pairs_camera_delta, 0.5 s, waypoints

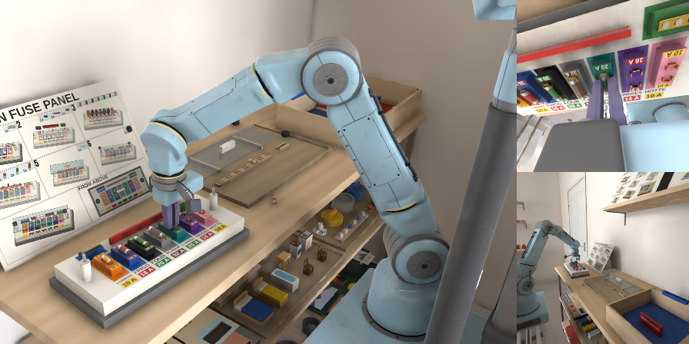R -182 101 1072, -6 88 47, 63 -33 70, 7. Base. Camera 677, 5 -88 -47

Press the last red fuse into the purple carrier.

position x=-1 y=+0 z=-2 rotation rx=+0.0 ry=+0.1 rz=-0.1 grip=+15 | base forward=+0 left=+0 turn_left=+0.0
